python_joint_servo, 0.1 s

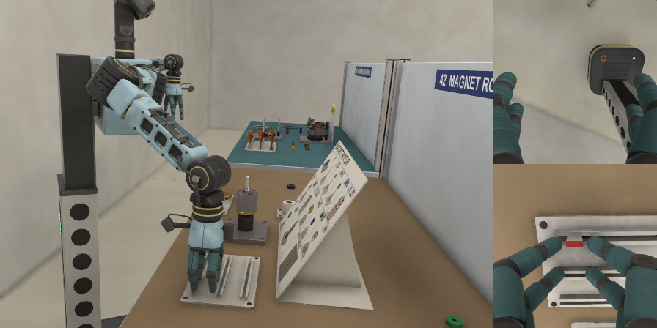R joints 75 123 -113 76 109 -59 -113, 83 -709 881, 0 0 -100, 51 86 0, 24, tips 19 -20 131, 19 20 131, -19 19 131, -19 -20 131. L joints 93 99 -79 136 -80 100 -52, 309 349 1076, 0 0 -100, 0 -100 0, 112, tips 19 66 131, 19 -66 131, -19 -66 131, -19 66 131. Torso joints 744. Base. Camera -195 -1451 1314, 42 88 -23, 91 -42 5
right.servo_j([1.311, 2.138, -1.967, 1.328, 1.897, -1.022, -1.974])
right.gripper.move(0.024)
right.move_thumb(0.019, -0.020, 0.131)
right.move_index(0.019, 0.020, 0.131)
right.move_middle(-0.019, 0.019, 0.131)
right.move_ring(-0.019, -0.020, 0.131)
left.servo_j([1.627, 1.721, -1.373, 2.368, -1.395, 1.754, -0.908])
left.gripper.move(0.112)
left.move_thumb(0.019, 0.066, 0.131)
left.move_index(0.019, -0.066, 0.131)
left.move_middle(-0.019, -0.066, 0.131)
left.move_ring(-0.019, 0.066, 0.131)
torso.move(0.744)
base.move(0.000, 0.000, 0.000)

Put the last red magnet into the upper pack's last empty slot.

right.gripper.move(0.015)
right.move_thumb(0.019, -0.011, 0.131)
right.move_index(0.019, 0.015, 0.131)
right.move_middle(-0.019, 0.015, 0.131)
right.move_ring(-0.019, -0.015, 0.131)
